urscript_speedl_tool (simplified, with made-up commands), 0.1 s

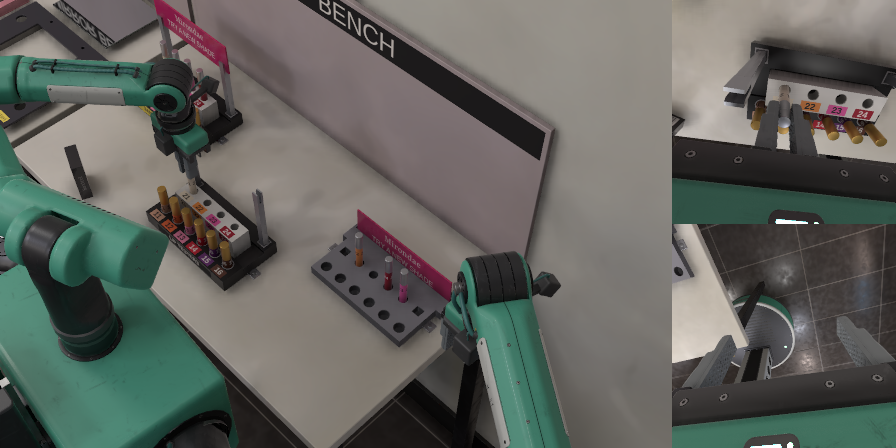R 167 1152 653, 0 100 0, 63 0 -78, 110. L -309 1301 1170, 0 100 0, 68 0 -73, 12. Camera 1434, -2 78 62, 100 3 0

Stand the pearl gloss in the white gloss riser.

right: speedl(in_tool([0.000, 0.000, 0.000, 0.00, 0.00, 0.00]), a=5)
right: rq_move(0)
left: speedl(in_tool([0.001, 0.003, -0.004, 0.00, 0.00, 0.00]), a=5)
left: rq_move(194)
